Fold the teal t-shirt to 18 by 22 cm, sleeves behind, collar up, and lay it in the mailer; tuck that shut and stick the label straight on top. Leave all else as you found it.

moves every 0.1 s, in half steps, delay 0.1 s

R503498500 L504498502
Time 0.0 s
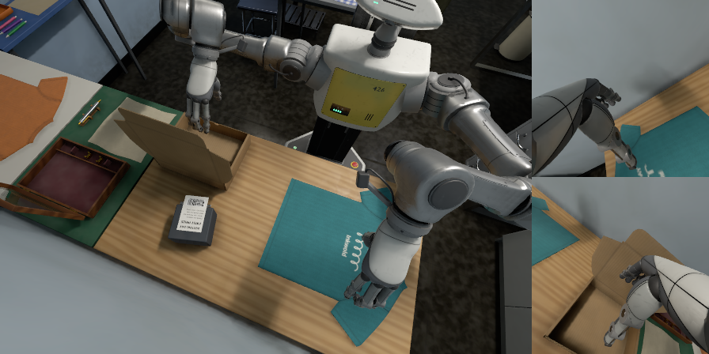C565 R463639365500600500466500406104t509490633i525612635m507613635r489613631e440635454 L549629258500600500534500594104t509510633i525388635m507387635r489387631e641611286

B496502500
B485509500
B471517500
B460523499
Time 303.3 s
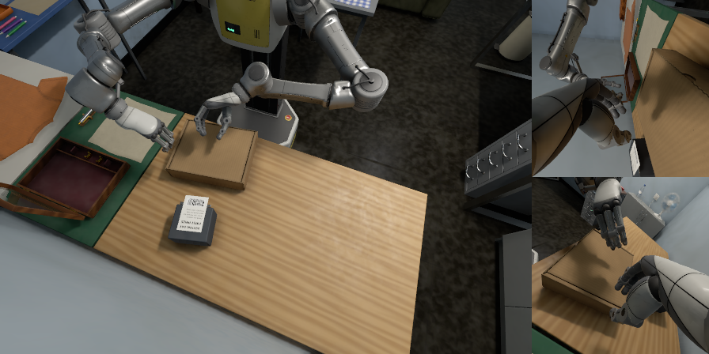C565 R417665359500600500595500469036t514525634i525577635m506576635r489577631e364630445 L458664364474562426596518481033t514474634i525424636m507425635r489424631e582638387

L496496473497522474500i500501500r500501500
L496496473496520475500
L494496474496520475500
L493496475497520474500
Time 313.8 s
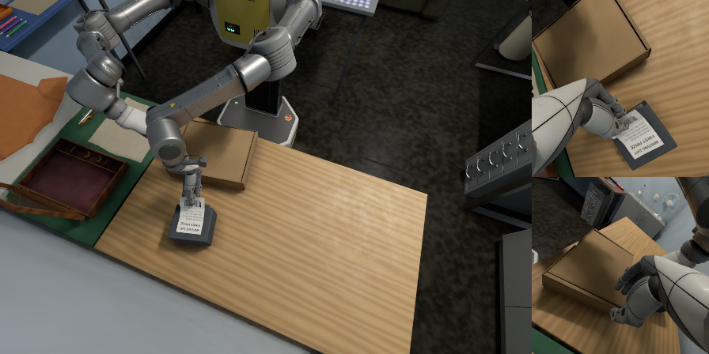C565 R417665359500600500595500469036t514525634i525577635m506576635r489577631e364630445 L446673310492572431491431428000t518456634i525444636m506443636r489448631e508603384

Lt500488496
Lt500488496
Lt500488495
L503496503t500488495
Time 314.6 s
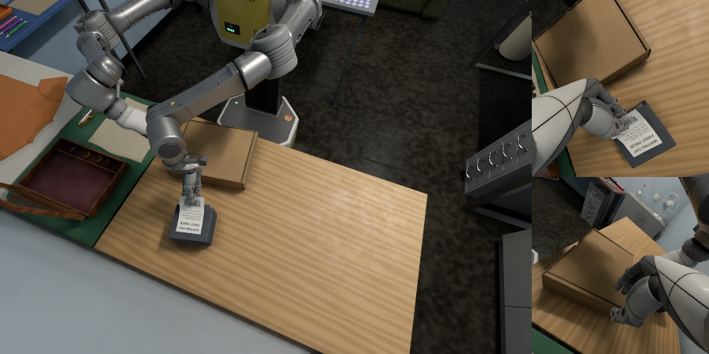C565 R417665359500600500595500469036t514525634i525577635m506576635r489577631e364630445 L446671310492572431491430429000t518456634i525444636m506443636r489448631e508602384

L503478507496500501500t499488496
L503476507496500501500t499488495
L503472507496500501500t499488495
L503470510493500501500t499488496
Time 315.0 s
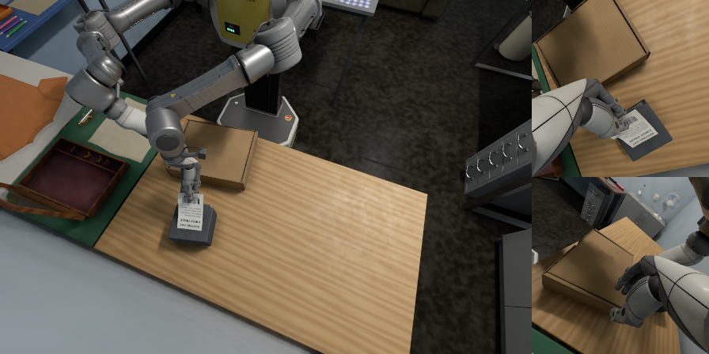C565 R417665359500600500595500469036t514525634i525577635m506576635r489577631e364630445 L447665311491569428491428432000t518456634i525444636m506443636r489448631e511596385

L503470513493500501500t499488496
L504466517493500501500t499488496
L503466520491500502500t499488495e512470506
L504468525491500502500t499488495
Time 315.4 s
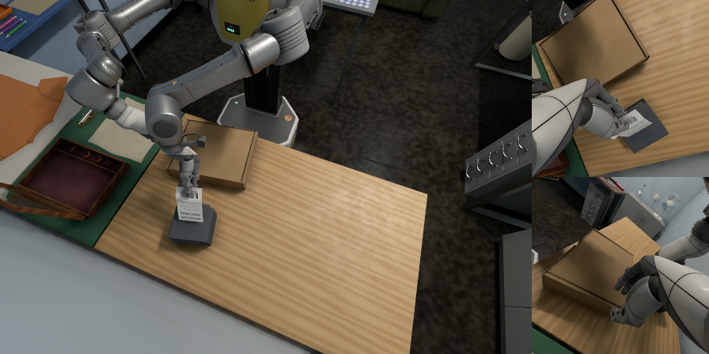C565 R417665359500600500595500469036t514525634i525577635m506576635r489577631e364630445 L447660313491565425491424435000t518456634i525444636m506443636r489448631e514592385

L505470529491500502500t499488496m500504498
L504478530491500502500t499488496
L505486532493500501500t499488496
L507492531494502499500t499488495
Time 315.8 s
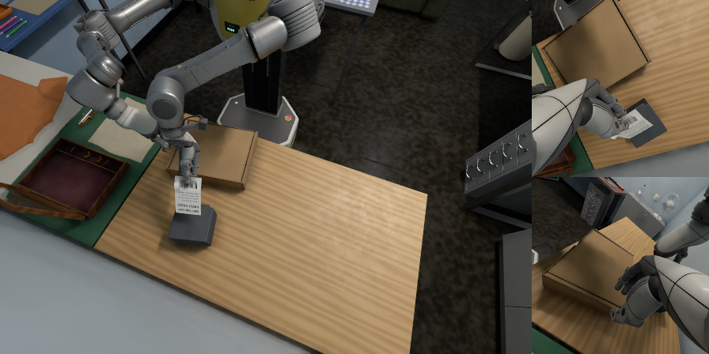C565 R417665359500600500595500469036t514525634i525577635m506576635r489577631e364630445 L447654319490560420493420441000t518456634i525444636m506443635r489448631e520584387

L508496532496504501500t499488495
L508498535496504501500t498488495e513482507
L509498537496504501500t498488496
L507496538496504501500t498488496
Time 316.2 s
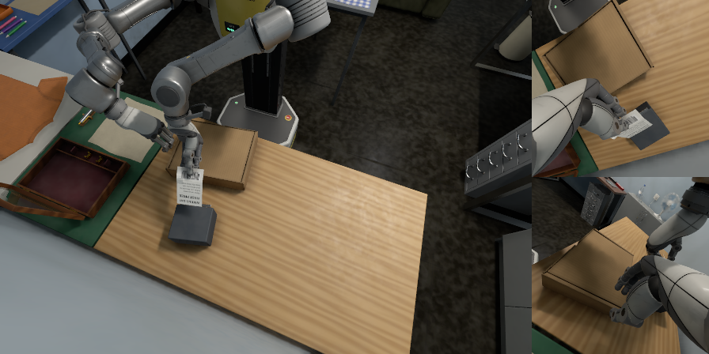C565 R417665359500600500595500469036t514525634i525577635m506576635r489577631e364630445 L449654326488556418491417444000t518456634i525444636m506443635r489448631e524579388

L509496539497504500500t498488496
L510498538497504500500t498488496
L509500539497504503500t498488495
L510498538497504503500t498488495
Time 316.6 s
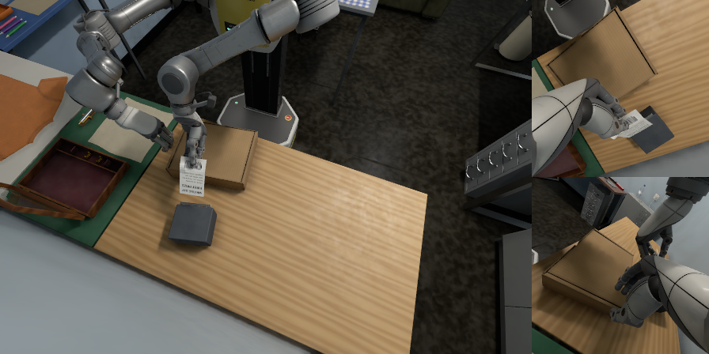C565 R417665359500600500595500469036t514525634i525577635m506576635r489577631e364630445 L450653334485554417490416447000t518456634i525444636m506443635r489448631e528575390

L510498538497504500500t498488495e508488507
L509500537497504500500t498488496e503486507
L507498538t498488496
L507498538498500501500t498488496
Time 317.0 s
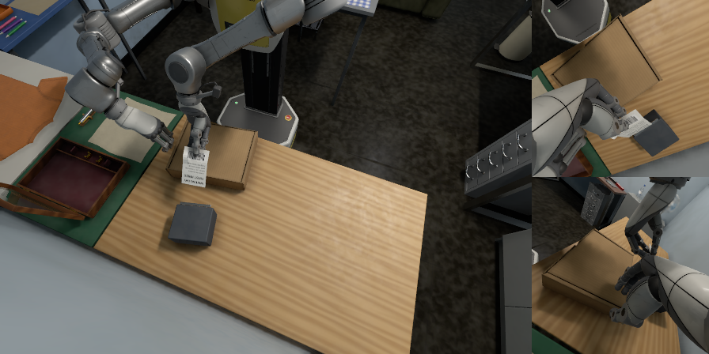C565 R417665359500600500595500469036t514525634i525577635m506576635r489577631e364630445 L451653342482552416489414450000t518456634i525444636m506443635r489448631e531571392

L509498537497500500500t498488496
L508500535497500500500t498488496
L508500535t498488495
L508500532498500501500t498488495
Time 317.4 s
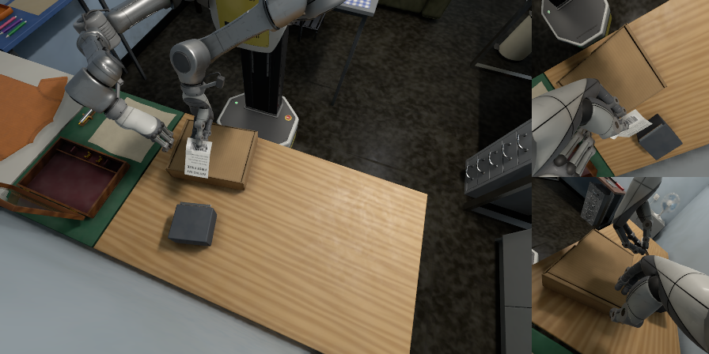C565 R417665359500600500595500469036t514525634i525577635m506576635r489577631e364630445 L453653349482550415489413451000t518456634i525444636m506443635r489448631e533568393

L508498529t498488496
L507498525t498488496m500503499
L505498522t498488496
L505498519498500501500t498488495
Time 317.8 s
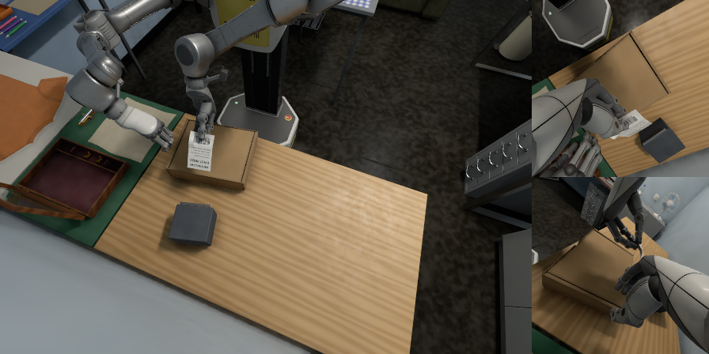C565 R417665359500600500595500469036t514525634i525577635m506576635r489577631e364630445 L454653356482549415490413452000t518456634i525444636m507443636r489448631e535567394

L504498515t498489495m500504498
L503500513t498489496
L502500509t498489496e493496503
L502498506499500498500t498488496e493498503
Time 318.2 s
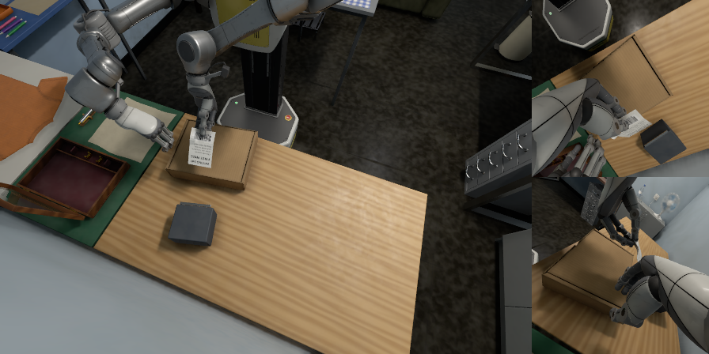C565 R417665359500600500595500469036t514525634i525577635m506576635r489577631e364630445 L455653358482549415490413452000t518456634i525444636m507443635r489448631e535566394

Lt498488496e494502499
Lt498488496
Lt497488496
Lt497488496
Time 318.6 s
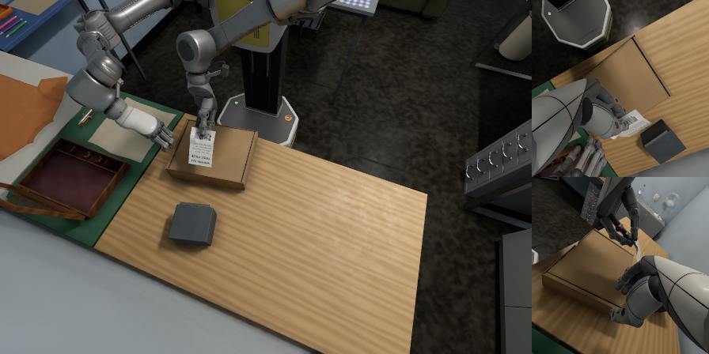C565 R417665359500600500595500469036t514525634i525577635m506576635r489577631e364630445 L455653358482548414489412453000t518456634i525444636m507443635r489448631e534565395

Lt497488495
L503500503t497488495
L502502506t497489495
L503504510t497489496
L503506513t497488496
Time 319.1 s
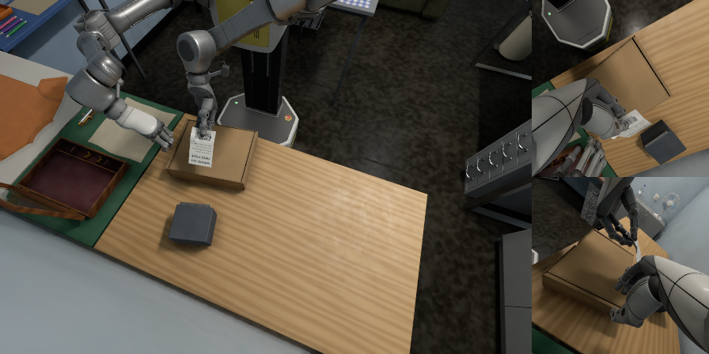C565 R417665359500600500595500469036t514525634i525577635m506576635r489577631e364630445 L455654359482548414489412453000t518456634i525444636m507443635r489448631e534565395

L504510517t497488496
L503514520t497488496
L505516522t497488496
L503516520t497488496
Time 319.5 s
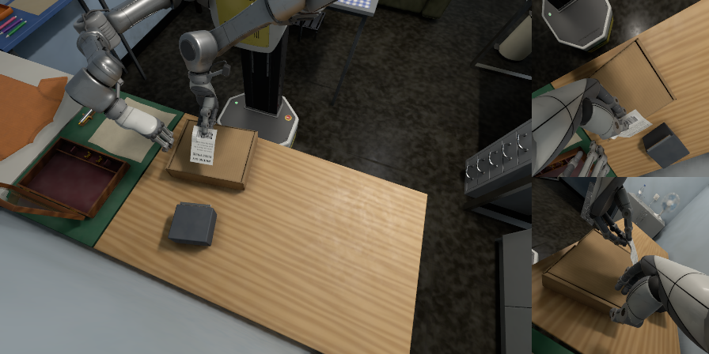C565 R417665359500600500595500469036t514525634i525577635m506576635r489577631e364630445 L455656362482548414489412453000t518456634i525444636m507443635r489448631e534566395

L505518519t497488496
L504520517t497488495
L503520516t497488495
L504522515t497488495
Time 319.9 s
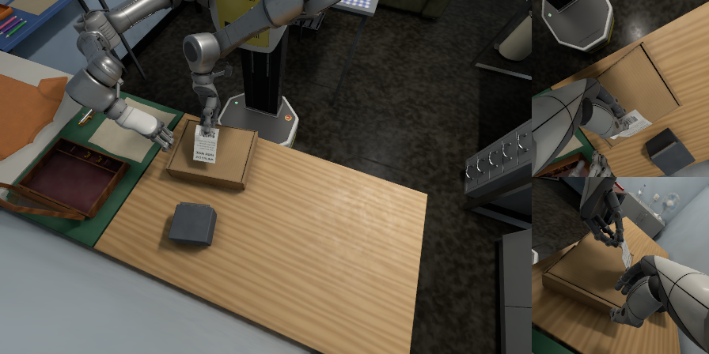C565 R417665359500600500595500469036t514525634i525577635m506576635r489577631e364630445 L456660366482548414490412453000t518456634i525444636m507443635r489448631e533568394

L503522513t497488496
L504522512t497488496
L503522510t497488496
L503520507t497488496e488510494
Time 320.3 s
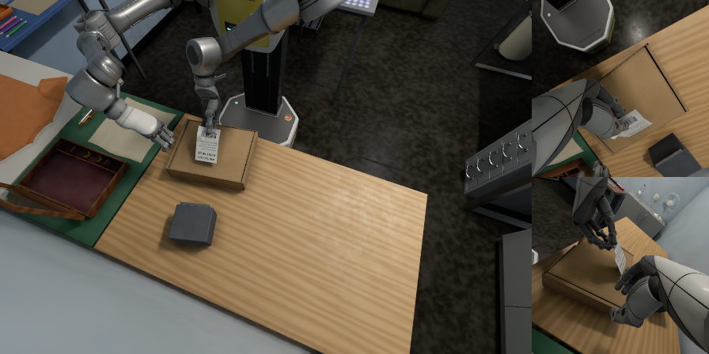C565 R417665359500600500595500469036t514525634i525577635m506576635r489577631e364630445 L456666368482548414489412453000t518456634i525444636m507443635r489448631e531571392

L502514506501498502500t497488496
L501508504t497488495
L501506504500500500500t497488495
Lt497489495
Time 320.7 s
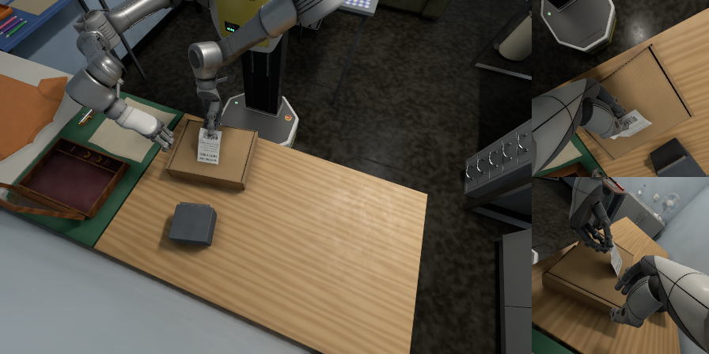C565 R417665359500600500595500469036t514525634i525577635m506576635r489577631e364630445 L456669369483549414490413452000t518456634i525444636m507443635r489448631e530572391

Lt497489496
Lt497488496
Lt497488496
Lt497488496
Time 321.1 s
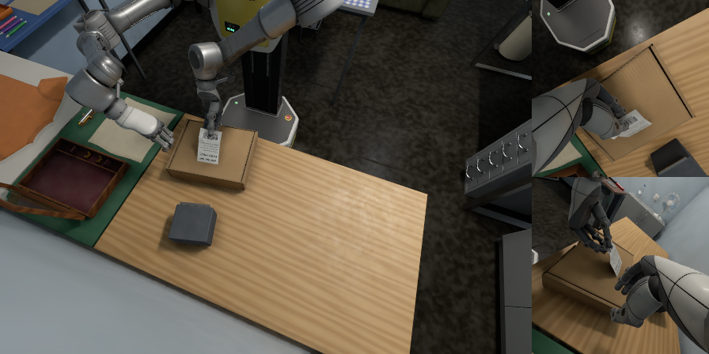C565 R417665359500600500595500469036t514525634i525577635m506576635r489577631e364630445 L456669369483548414490413453000t518456634i525444636m507443635r489448631e529572391

L503498500t497488496
L503500500t497488496
Lt497488496
L504502502t497488496
L504504502t497488495
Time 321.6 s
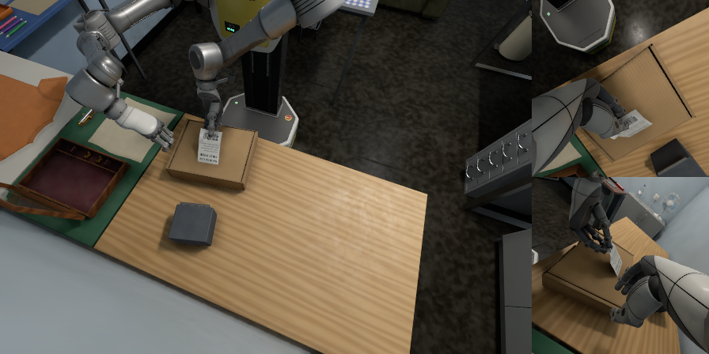C565 R417665359500600500595500469036t514525634i525577635m506576635r489577631e364630445 L457670369482548414490413453000t518456634i525444636m507443635r489448631e530572391

L503508503t497488495
L503508503t497489495
L502508506t497489496
L503510507t497488496
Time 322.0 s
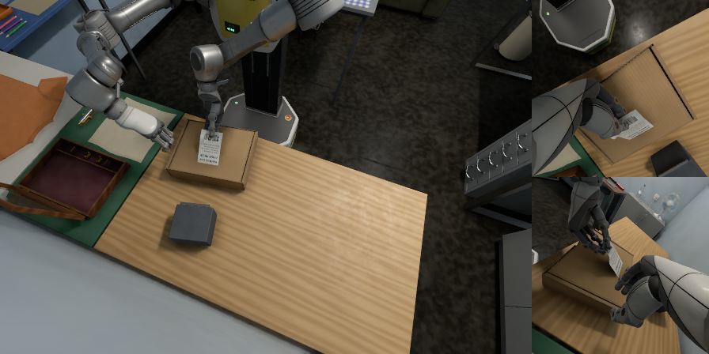C565 R417665359500600500595500469036t514525634i525577635m506576635r489577631e364630445 L457671369483549414490413453000t518456634i525444636m507443635r489448631e529573390

L503512507t497488496m499503499
L503512507503500500500t497488496
L502512506t497488496
L502510506t497489495
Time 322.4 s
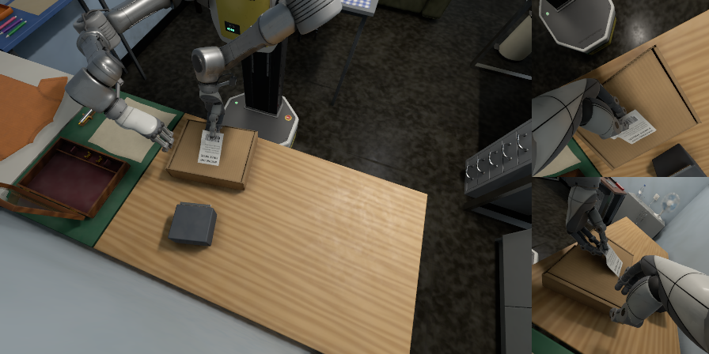C565 R417665359500600500595500469036t514525634i525577635m506576635r489577631e364630445 L457674371483549415490413452000t518456634i525444636m506443636r489448631e529575390

L502510506t497489495
L501508504t497489495
L503506503t497488496
L503504503t497488496
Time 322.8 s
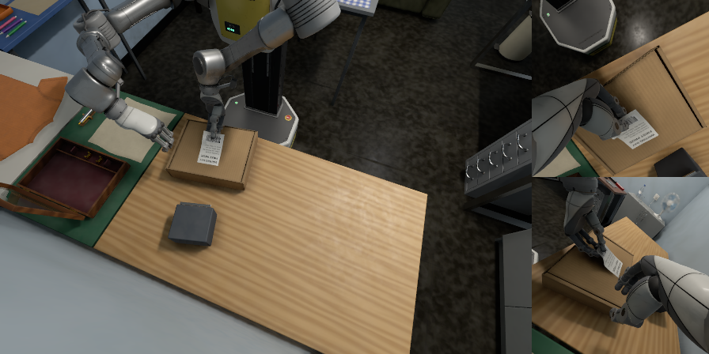C565 R417665359500600500595500469036t514525634i525577635m506576635r489577631e364630445 L457676372482550415490413452000t518456633i525444636m506443636r489448631e528577389

Lt496488496
Lt496489496
Lt496489496
Lt496489496
Lt496488496
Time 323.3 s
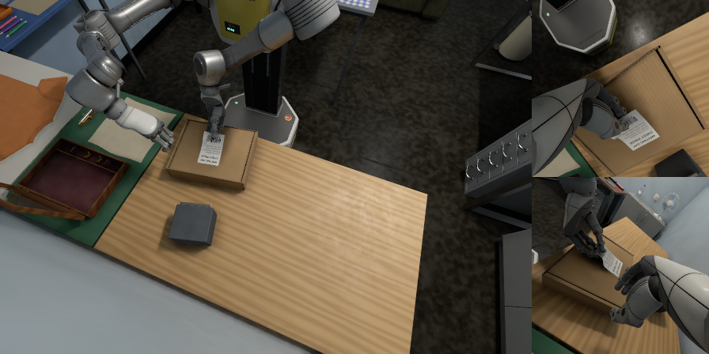C565 R417665359500600500595500469036t514525634i525577635m506576635r489577631e364630445 L457677372482550415490413451000t518456634i525444636m506443636r489448631e528577388

R504500502 Lt496489496
R508500501 Lt496489496
R514500499 Lt496489495
R522500498 L503498503t496489495
R529504497500498500500 Lt496489496
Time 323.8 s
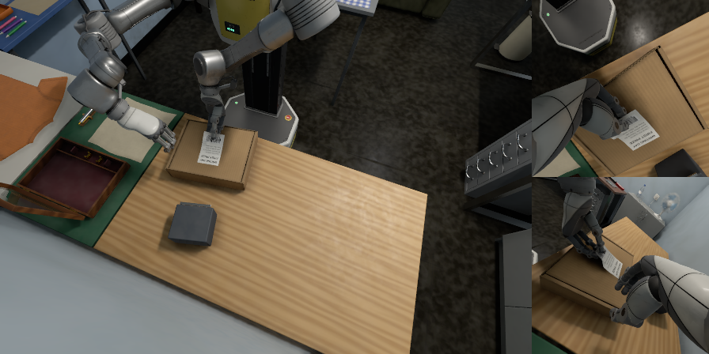C565 R418666359500600500595500469036t514525634i525577635m506576635r489577631e364630444 L457677372482550415490413451000t518456634i525444636m506443636r489448631e528577388

R535506495 L502498506t496489496
R541506493499498498500 Lt496488496
R546506494499498498500 L502498506t496488496
R546508494 Lt496488496
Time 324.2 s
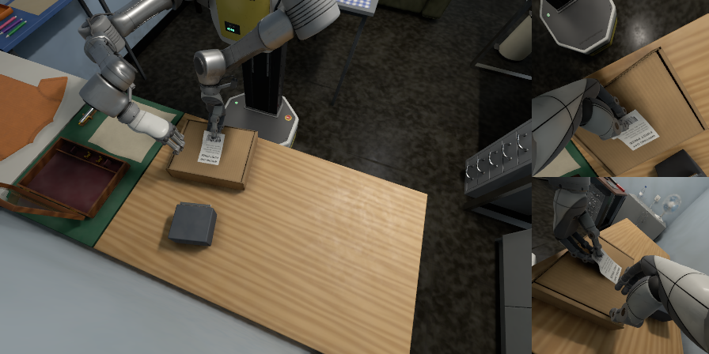C565 R426667357501600500595499470036t514525634i525577635m506576635r489577631e368631441 L458677372482550415490413451000t517456634i525444636m506443636r489448631e528577388

R546510494498498501500 Lt496489496
R547510495500496500500 Lt496489496
R547510495499496498500 Lt495489496
R547510495 Lt495489496
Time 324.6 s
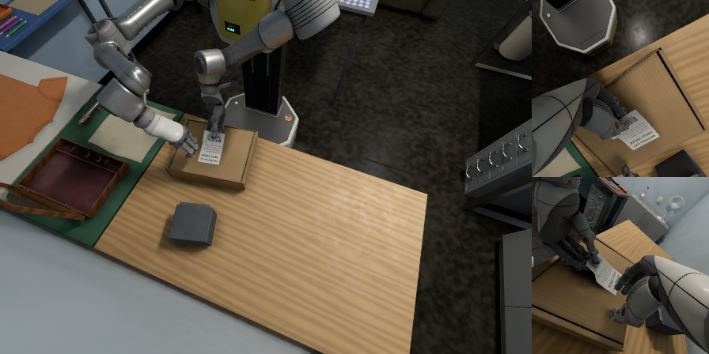C565 R436670355501600500596500472036t514525634i525577635m506576635r489577631e373633437 L458677373482550415490413451000t517456634i525444636m506443636r489448631e528577389

R549510494499498498500 Lt495489496
R550510496e531500478 Lt495489496
R549514497500496500500 Lt495489496
R540516496 Lt495489496
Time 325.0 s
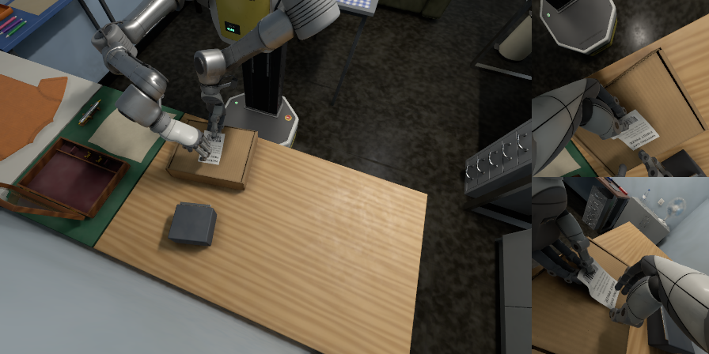C565 R448673354501600500597499474036t514525634i525577635m506576635r489577631e380634433 L458677373482550415490413451000t517456634i525444636m506443636r489448631e528577389

R532516498499498498500 Lt495489496
R522518498 Lt495489496m500504498
R516520500 Lt495489496
R508518501 Lt495489496
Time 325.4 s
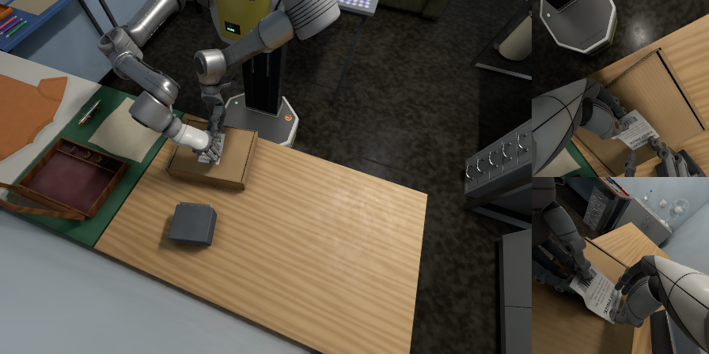C565 R453677353502600500597498475036t514525634i525577635m506576635r489577631e383636431 L458677373482550415490413451000t517456634i525444636m506443636r489448631e528577389

R504514502 Lt495489496
R504510502 Lt495489496
R501506502 Lt495489496
R501504502 Lt495489496
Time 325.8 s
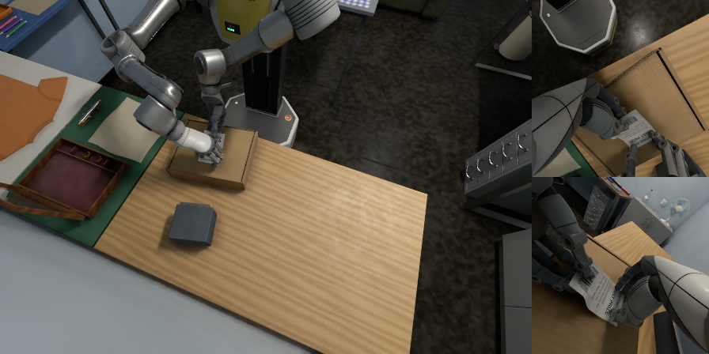C565 R454680352502600500597498475036t514525634i525577635m506576635r489577631e384638431 L458677373482550415490413451000t517456634i525444636m506443636r489448631e528577389

R501504502 Lt495489496
R500504503 Lt495489496
R500506503 L501500502502500499500t495489496
Lt495489496
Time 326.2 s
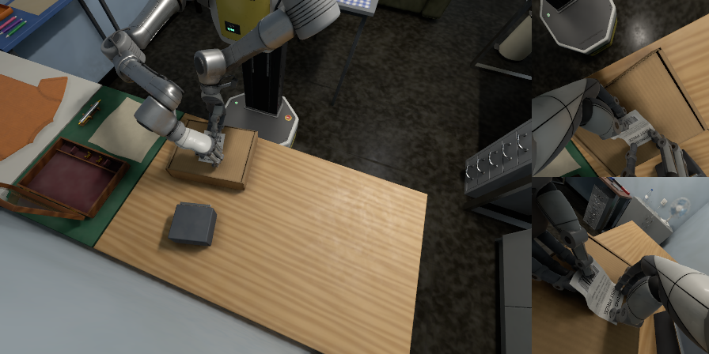C565 R454681352502600499597498475035t514525634i525577635m506576635r489577631e384639431 L458677373482550415490413451000t517456634i525444636m506443636r489448631e528577389

R501508502t500500501 L500498503500500500500t495489496
Lt495489496
Lt495489496
Lt495489496
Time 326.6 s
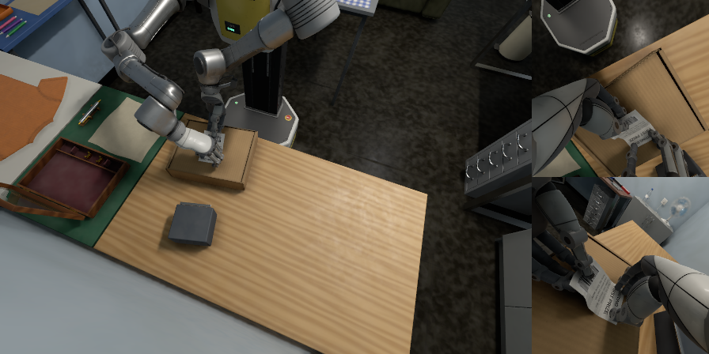C565 R454681352501600499597499475035t514525634i525577635m506576635r489577631e384639431 L458677373483550415490413451000t517456634i525444636m506443636r489448631e528577389

Rt500499500 Lt495489496
Lt495489496
Lt495489496
L501498502t495489496
R500508503m500501501 Lt495489496
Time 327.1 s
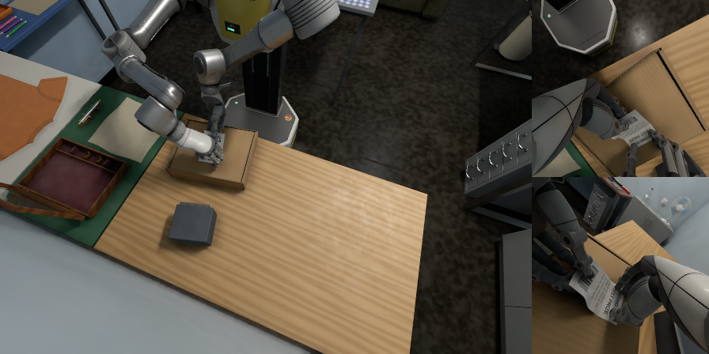C565 R454681352501600500597499475035t514525634i525577635m506576635r489577631e384639431 L458677373483550415490413451000t517456634i525444636m506443636r489448631e528577389

Lt495489496
Lt497494498i499503499m500502499
L502496499t500499500i500501500m500501500
Rt500499501 L500492497t500501500i500499500m500499500r500499500
L500492497
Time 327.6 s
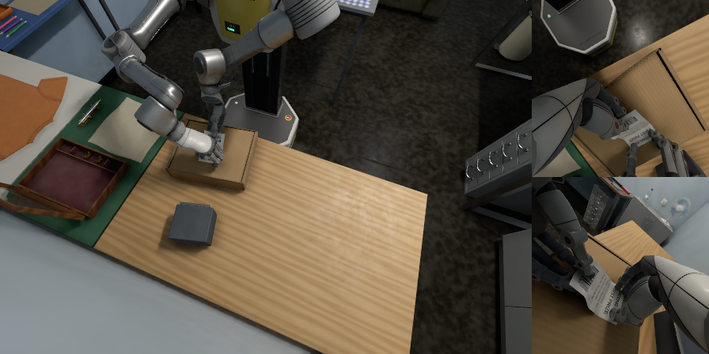C565 R454681352501600499597498475035t514525634i525577635m506576635r489577631e384639431 L458677373483550415490413451000t517457634i525444636m506443636r489448631e528577389

L502494499t500499500
L501496502
L501496504t500503500i500496500m500496500r500496500
Rm500501500 L503496507t499509499i501488500m500492499r500491500
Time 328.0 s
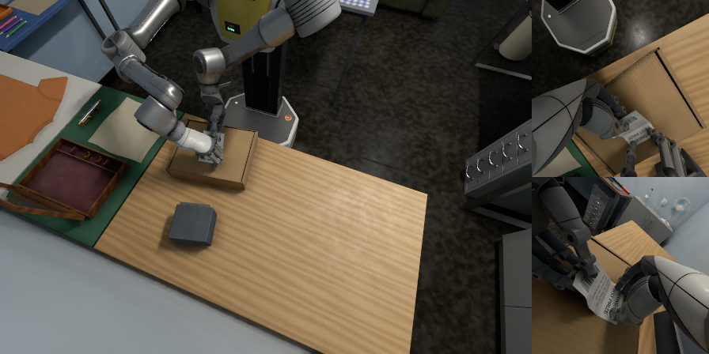C565 R454681352501600499597499475035t514525634i525577635m506576635r489577631e384639431 L458676372483550415490413451000t517457634i525442636m506441636r489447631e528576389

L504498512t498510500i500485500m500489499r500485501
Rt500498500 L504498517t499506500i499490498m500492498r500488500
Rm501501501 L505498522i499497498m500497497
L504496525i500503499
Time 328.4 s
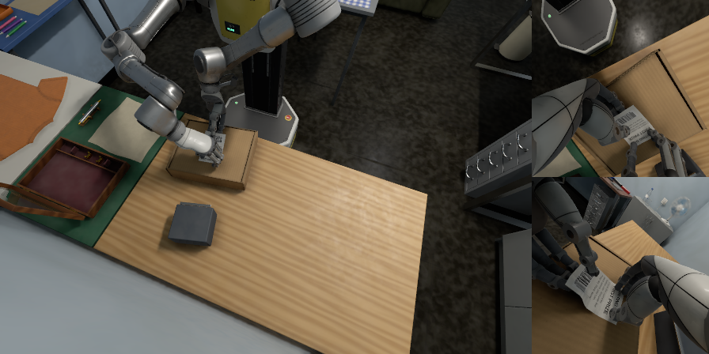C565 R454681352501600500597499475035t514526634i525577635m506577635r489577631e384639431 L458676373483550415490413451022t516466634i525428636m506429636r489433632e528576389

L504496527i500504501m500501498
Rt499497500 L507496528i500504501m500502499
Rm499500499 L507494528i500504500m500503501
Rm499499499 L507490528m500503501
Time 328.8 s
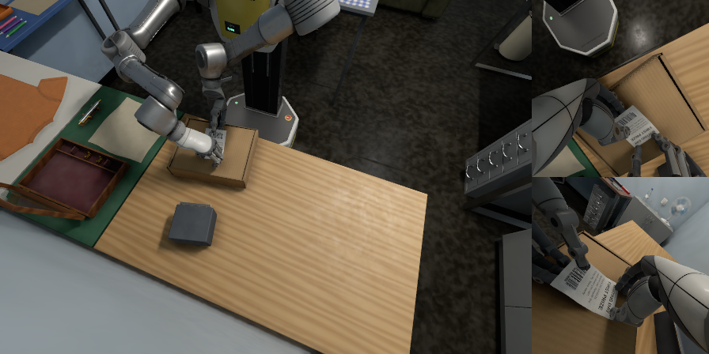C565 R454681352501600500597499475035t515526634i525577635m507578636r489577631e384639431 L459676378483550415490413451020t516467634i525431636m506429634r489431631e528575389

Rt499497501 L506488526i500501500m500502501
L506486526i500499500
L504482525
Rt499496501 L505480522
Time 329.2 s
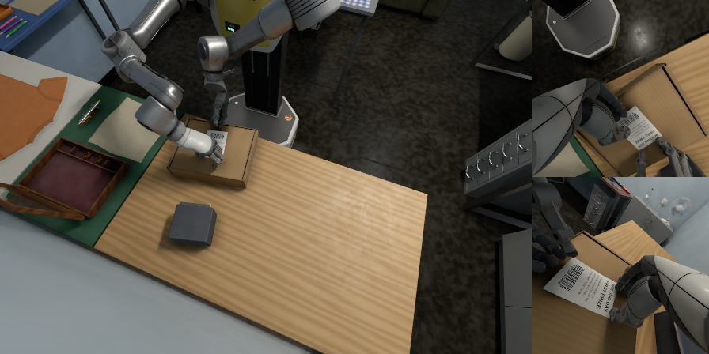C565 R454681352501600499597499475035t514525634i525577635m506577635r489577631e384639431 L460673384482550415490413451018t516467634i525433636m506432635r489431631e528573391

L503480520
L503480516
L503480513e500480513
L502482509
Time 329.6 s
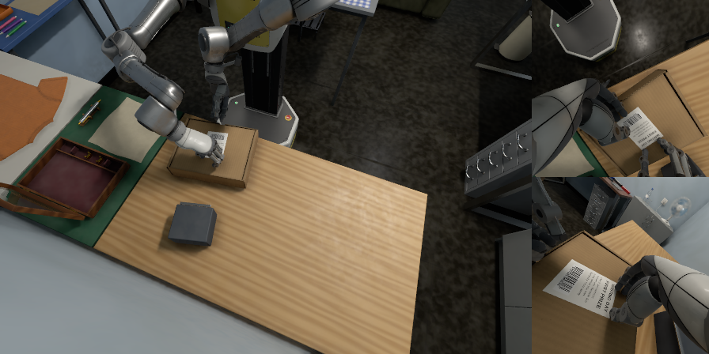C565 R454681352501600500597499475035t514525634i525577635m506577635r489577631e384639431 L461669388482550415490413451018t516467634i525432635m506432635r489431631e528569393

L501488507
L500494503
hold
Rt499495501
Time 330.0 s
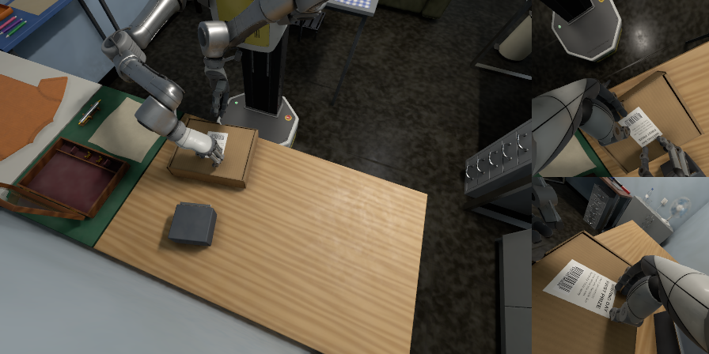C565 R454681352501600500597499475035t514525634i525577635m506577635r489577631e384639431 L461666389483550415490413451018t516467634i525432635m506432635r489431631e528566395

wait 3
L497500500
hold
hold
L501500502
hold
hold
Rt499495500 L497500505
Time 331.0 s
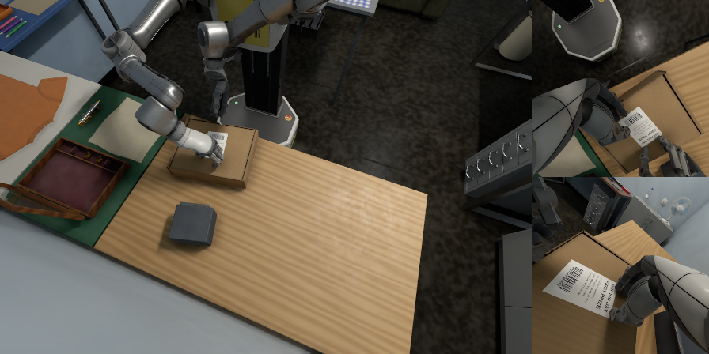C565 R454681352501600500597499475035t514525634i525577635m506577635r489577631e384639431 L461667389483550415490413451018t516467634i525432635m506432635r489431631e528567395

R500508503 L493502511
R500506503499500496500 L490506516
R498502501t499495501 L488510520
R497502503498500494500 L483514521
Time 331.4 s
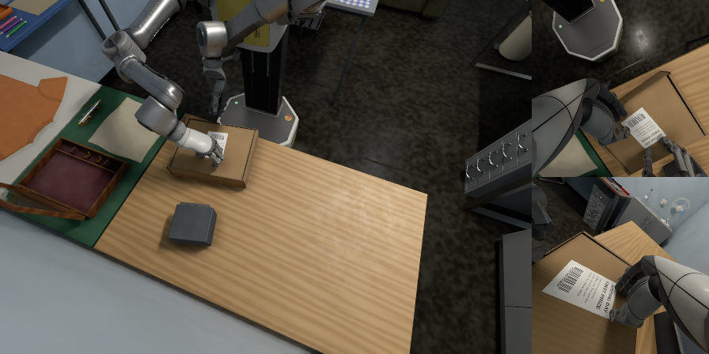C565 R454681352502600499597498475037t514524634i525577635m506577635r489577631e384639431 L460668391483550415490413451018t516467634i525432635m506432635r489431631e526567395

R500500503 L482518519
R500500503499500496500 L485520517
R500500503499500496500 L487522513
R500500503499500496500t500498500 L487526513
